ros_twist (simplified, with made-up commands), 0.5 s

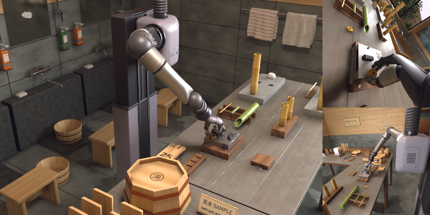R 443 -200 70, 0 1 -100, 66 75 1, 26, tips 14 20 105, 20 58 105, 6 58 105, -8 36 47. Base. Camera 1026 -1450 874, -50 74 -44, 83 56 0

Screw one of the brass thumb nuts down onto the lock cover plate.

twist: {linear: {x: -0.002, y: -0.001, z: 0.007}, angular: {x: -0.02, y: 0.00, z: 1.63}}
gripper: {position: 0.026}
thumb: {thumb_x: -0.002, thumb_y: -0.001, thumb_z: -0.002}
index: {index_x: 0.000, index_y: 0.000, index_z: 0.000}
middle: {middle_x: 0.000, middle_y: 0.000, middle_z: 0.000}
ring: {ring_x: 0.000, ring_y: -0.001, ring_z: 0.010}
cmd_vel: {linear: {x: 0.000, y: 0.000}, angular: {z: 0.000}}
